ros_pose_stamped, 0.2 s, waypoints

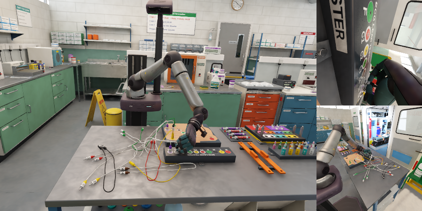R 618 202 53, 13 -84 -53, 98 19 -5, 1, tips 16 35 106, 19 55 109, 7 46 62, -10 43 55, -22 42 50. Base. Camera 1384 43 506, -95 9 -30, 7 100 5
pose: {position: {x: 0.6177, y: 0.2019, z: 0.0527}, orientation: {x: 0.547, y: 0.683, z: -0.326, w: 0.358}}
gripper: {position: 0.0006}
thumb: {thumb_x: 0.0160, thumb_y: 0.0349, thumb_z: 0.1059}
index: {index_x: 0.0185, index_y: 0.0553, index_z: 0.1088}
middle: {middle_x: 0.0065, middle_y: 0.0458, middle_z: 0.0617}
ring: {ring_x: -0.0100, ring_y: 0.0432, ring_z: 0.0550}
little: {little_x: -0.0220, little_y: 0.0421, little_z: 0.0503}
base: {forward: 0.0000, left: 0.0000, turn_left: 0.000}

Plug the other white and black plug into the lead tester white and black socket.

pose: {position: {x: 0.6178, y: 0.2020, z: 0.0535}, orientation: {x: 0.547, y: 0.683, z: -0.327, w: 0.357}}
gripper: {position: 0.0000}
thumb: {thumb_x: 0.0177, thumb_y: 0.0404, thumb_z: 0.1040}
index: {index_x: 0.0196, index_y: 0.0488, index_z: 0.1053}
middle: {middle_x: 0.0065, middle_y: 0.0448, middle_z: 0.0627}
ring: {ring_x: -0.0102, ring_y: 0.0430, ring_z: 0.0555}
little: {little_x: -0.0210, little_y: 0.0404, little_z: 0.0520}
base: {forward: 0.0001, left: 0.0003, turn_left: 0.000}
